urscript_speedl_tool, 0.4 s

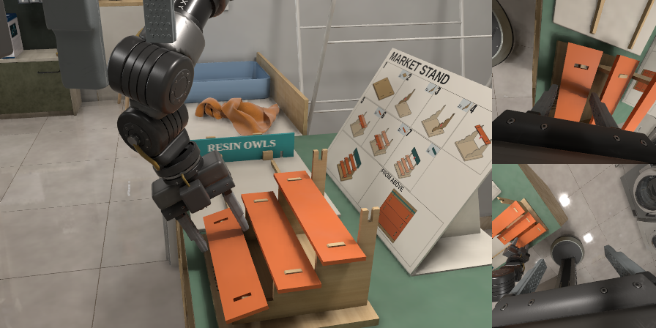R -70 53 288, 0 100 0, -15 0 -99, 110. L -38 407 621, 42 91 8, 89 -43 18, 61. Camera 473, 0 42 91, 100 0 0

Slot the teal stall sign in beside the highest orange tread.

speedl(in_tool([0.000, 0.001, 0.000, 0.00, 0.00, 0.00]), a=5) # right
rq_move(0) # right
speedl(in_tool([-0.001, -0.001, -0.006, -0.13, 0.00, 0.00]), a=5) # left
rq_move(114) # left
